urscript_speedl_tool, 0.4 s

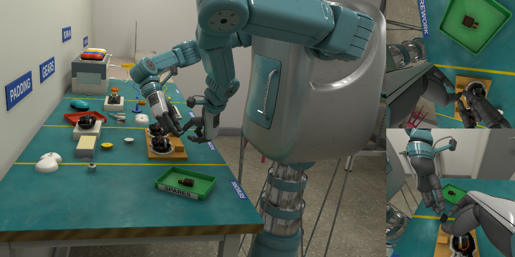R -18 339 1010, 62 78 9, -7 18 -98, 10, tips 15 29 124, 15 64 125, 6 44 74. L 16 335 987, -64 45 62, -56 -83 3, 5, tips 15 -32 125, 15 -61 125, 6 -44 74. Base. Camera 431, 3 31 95, 100 -9 0

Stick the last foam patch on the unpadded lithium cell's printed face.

speedl(in_tool([0.000, 0.000, 0.000, 0.00, 0.00, 0.00]), a=5) # right
rq_move(227) # right
set_thumb([0.000, 0.000, 0.000]) # right
set_index([0.001, 0.002, 0.003]) # right
set_middle([0.000, 0.000, 0.000]) # right
speedl(in_tool([0.002, 0.001, 0.007, 0.03, -0.04, -0.02]), a=5) # left
rq_move(240) # left
set_thumb([0.000, 0.000, 0.000]) # left
set_index([0.000, 0.000, 0.000]) # left
set_middle([0.000, 0.000, 0.000]) # left
set_base([0.000, 0.000, 0.000])
